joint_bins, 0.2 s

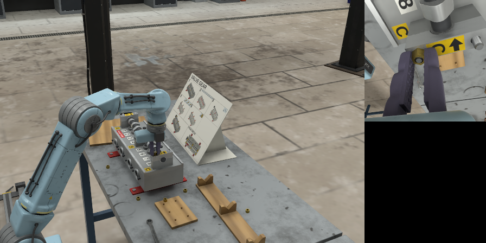R joints -9 27 18 82 -34 87 97, 557 192 181, -1 0 -100, 100 -8 -1, 12. Torso joints 438. Base. Camera 83 -1005 922, 39 81 -43, 90 -43 1

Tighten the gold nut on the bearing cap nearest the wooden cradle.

119 126 113 129 135 127 188 1 128 128 128 128
